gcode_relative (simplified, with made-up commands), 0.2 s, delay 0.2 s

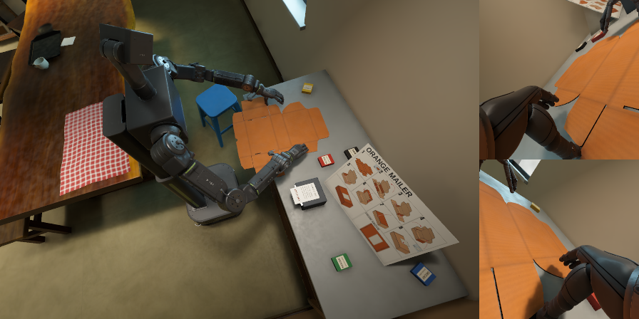R 593 -180 25, 27 15 -95, 84 44 30, 81, tips 12 -9 103, 18 89 104, 3 90 105, -11 90 102, -24 88 86. L 594 172 25, 27 -14 -95, -84 46 -31, 81, tips 14 4 104, 18 -89 104, 3 -90 105, -11 -90 102, -24 -88 86. Base. Camera 305 -661 1119, -1 45 -89, 95 -27 -14

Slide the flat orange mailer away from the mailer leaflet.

T1 G91 G1 X-19.0 Y-1.7 Z26.1 A-0.4 B0.2 C-2.1 S60.2
T1 M100 (thumb) 0.9 9.5 0.7
T1 M100 (index) -0.1 -9.6 0.7
T1 M100 (middle) 0.0 -9.4 0.0
T1 M100 (ring) 0.0 -9.5 0.0
T1 M100 (little) 0.0 -7.2 3.1
T2 G91 G1 X-3.1 Y-5.1 Z28.8 A-0.1 B-0.1 C-3.2 S62.7
T2 M100 (thumb) -1.6 -5.0 0.6
T2 M100 (index) 0.0 9.6 0.7
T2 M100 (middle) 0.0 9.5 0.0
T2 M100 (ring) 0.0 9.6 0.0
T2 M100 (little) 0.0 7.3 3.2
